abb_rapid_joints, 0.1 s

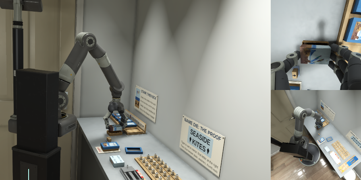R joints 32 22 2 122 -13 40 7, 445 -227 67, 1 -1 -100, 70 -72 2, 86, tips 0 -57 176, 30 52 178, 0 52 178, -30 52 178. Torso joints 772. Base. Camera -1189 -888 658, 94 30 -18, 32 -94 7
MoveAbsJ [32.4,22.2,2.5,122.4,-12.9,40.1,7.3], vmax, fine, tool0;
g_MoveTo 85.8;
Set_thumb [0.0,-57.1,175.8];
Set_index [30.3,51.7,178.2];
Set_middle [0.0,52.0,178.3];
Set_ring [-30.3,51.7,178.0];
Set_torso [772.4];
Set_base [0.0,0.0,0.0];

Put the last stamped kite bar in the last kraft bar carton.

MoveAbsJ [32.7,22.9,2.8,122.7,-12.1,38.7,7.0], vmax, fine, tool0;
g_MoveTo 71.1;
Set_thumb [0.0,-48.3,175.8];
Set_index [30.3,47.4,178.1];
Set_middle [0.0,47.6,178.2];
Set_ring [-30.3,46.7,177.9];
Set_base [0.1,0.0,0.0];
